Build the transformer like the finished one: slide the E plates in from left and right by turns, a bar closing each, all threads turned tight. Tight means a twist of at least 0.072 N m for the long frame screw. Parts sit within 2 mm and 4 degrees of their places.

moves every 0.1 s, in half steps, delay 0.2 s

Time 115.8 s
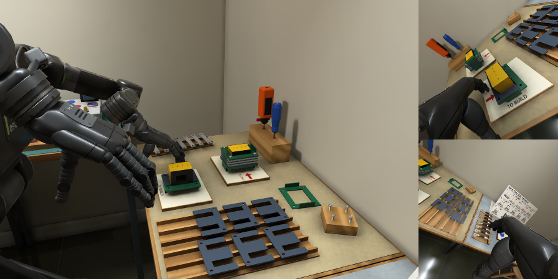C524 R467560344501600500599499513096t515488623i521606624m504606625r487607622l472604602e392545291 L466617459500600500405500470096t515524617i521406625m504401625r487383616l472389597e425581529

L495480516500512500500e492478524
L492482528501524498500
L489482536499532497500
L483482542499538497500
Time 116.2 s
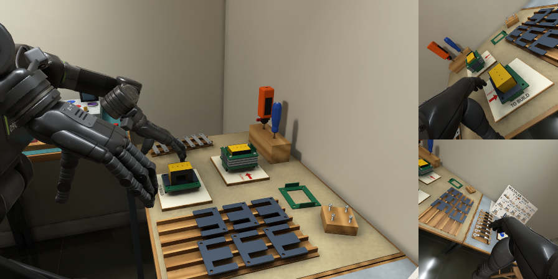C524 R467560344501600500599499513096t515488623i521606624m504606625r487607622l472604602e392545291 L465614461500600500403500475096t515519619i522388620m504387621r487386618l472390599e425579531

L483482542499540497500
L485484543499542497500
L487488544499542497500
L486492545498542499500
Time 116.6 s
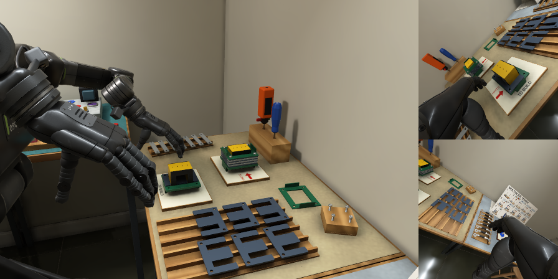C524 R467560344501600500599499513096t515488623i521606624m504606625r487607622l472604602e392545291 L462610469502600500400502501096t515519619i522387620m504387621r487386618l472390599e415573543

L484496544498542499500
L484498544499540497500
L484500544499540497500
L486500545498542499500
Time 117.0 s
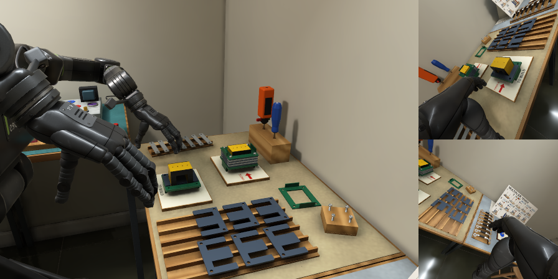C524 R467560344501600500599499513096t515488623i521606624m504606625r487607622l472604602e392545291 L459609477503600499404503529096t515519619i522387620m504387621r487386618l472390599e401567555

L487500544498542499500
L487498544499542497500
L487500544499542497500
L487504544499542497500
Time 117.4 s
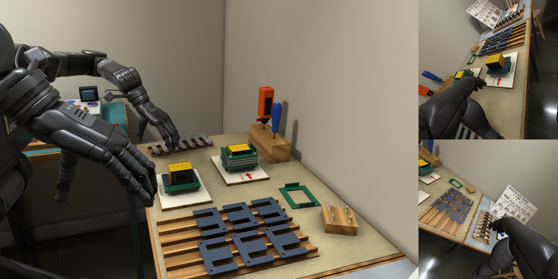C524 R467560344501600500599499513096t515488623i521606624m504606625r487607622l472604602e392545291 L457609485503600497416504555096t515519619i522387620m504387621r487386618l472390599e387560561

L487508544499542497500
L487516544498540499500
L487522544498542499500
L487528544498542499500
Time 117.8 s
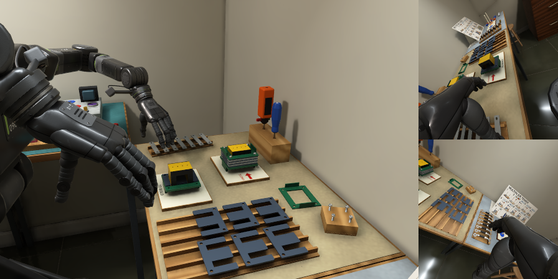C524 R467560344501600500599499513096t515488623i521606624m504606625r487607622l472604602e392545291 L454610494504600496435506576096t515519619i522387620m504387621r487386618l472390599e378556564

L486530541498542499500
L488526535500536500500
L492520528501530498500
L497512517
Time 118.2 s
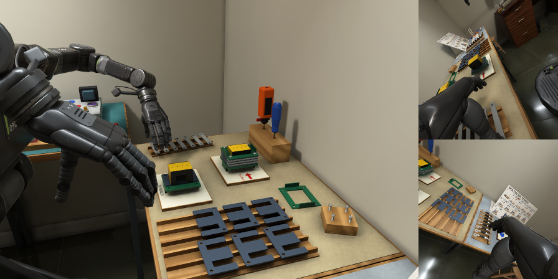C524 R467560344501600500599499513096t515488623i521606624m504606625r487607622l472604602e392545291 L451615501503600494455507589096t515519619i522387620m504387621r487386618l472390599e375555564

L497504508500506500500
L499500502
hold
hold
